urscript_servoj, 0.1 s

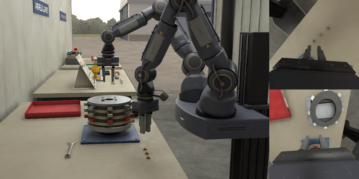R joints 9 26 4 90 -24 64 -84, 488 -297 1039, 0 1 -100, -100 0 0, 33. L joints -19 34 -14 126 -29 26 -16, 354 164 905, 0 0 -100, 76 65 0, 21. Torso joints 571. Base. Camera 520 1378 1289, -10 -98 -18, -99 10 0
servoj([0.1538, 0.4557, 0.0768, 1.5763, -0.4229, 1.1165, -1.4669]) # right
rq_move(178) # right
servoj([-0.3352, 0.5851, -0.2456, 2.2046, -0.5010, 0.4596, -0.2735]) # left
rq_move(205) # left
set_torso([0.571])
set_base([0.000, 0.000, 0.0000])

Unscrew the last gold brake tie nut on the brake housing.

servoj([0.1537, 0.4565, 0.0767, 1.5753, -0.4232, 1.1165, -1.4669]) # right
servoj([-0.2756, 0.4301, -0.0992, 2.1750, -0.5069, 0.6678, -0.5781]) # left
